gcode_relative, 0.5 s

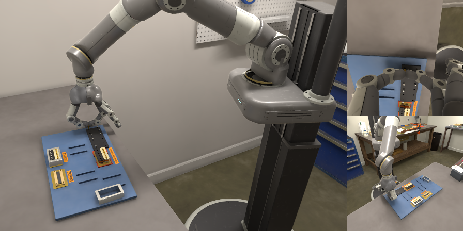R 683 -74 917, 2 0 -100, -95 -30 -2, 0, tips 0 -12 158, 30 107 170, 0 9 160, -30 107 169. Base. Camera 514 966 1566, -13 -85 -51, -99 12 4

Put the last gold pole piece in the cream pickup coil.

G91 G1 X-19.9 Y47.4 Z21.8 A0.0 B0.0 C0.0 S0.2
M100 (index) 0.0 -9.8 4.2
M100 (middle) 0.0 -1.1 0.1
M100 (ring) 0.0 -9.4 4.5
